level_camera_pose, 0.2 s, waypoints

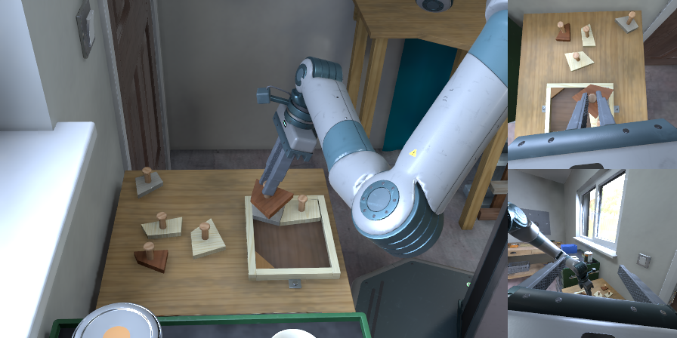R 203 344 1174, -45 7 -89, -89 8 45, 128. L 49 748 877, -32 95 -4, -18 -2 98, 20. Camera 858, 2 63 78, 100 -3 0
R551586544455507411411508545128 L512687469468595496482498598020

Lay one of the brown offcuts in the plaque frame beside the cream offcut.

L525688462474595481440500580000
